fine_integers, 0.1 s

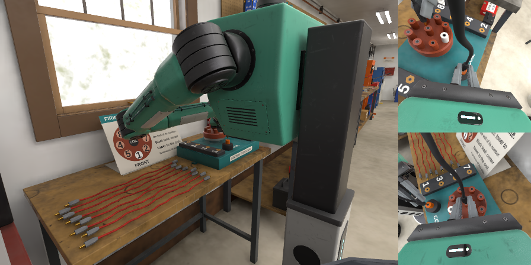R 528 -366 192, 19 68 -71, 97 -25 1, 15. L 392 -289 152, 19 -68 -71, -96 -27 0, 14. Base. Camera -236 604 446, 66 -71 -26, -74 -67 -3
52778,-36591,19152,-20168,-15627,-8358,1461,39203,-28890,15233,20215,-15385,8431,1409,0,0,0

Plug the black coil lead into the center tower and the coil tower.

52754,-36675,18828,-20170,-15625,-8359,49,39175,-28967,14833,20212,-15387,8430,20,3,-2,0
